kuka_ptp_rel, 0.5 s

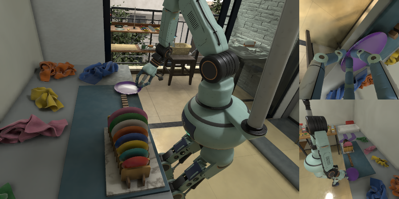R joints 70 33 129 83 41 -156, 226 -330 28, 53 9 -84, 83 13 54, 11, tips 0 -15 147, 10 6 147, -11 7 147. Torso joints 243. Base. Camera 440 627 548, -24 -81 -53, -97 23 9

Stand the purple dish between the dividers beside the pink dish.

GRIP(0.0)
SET_thumb({thumb_x 0.0, thumb_y 9.1, thumb_z -5.5})
SET_index({index_x -13.1, index_y -7.2, index_z -8.0})
SET_middle({middle_x 13.4, middle_y -7.1, middle_z -8.0})
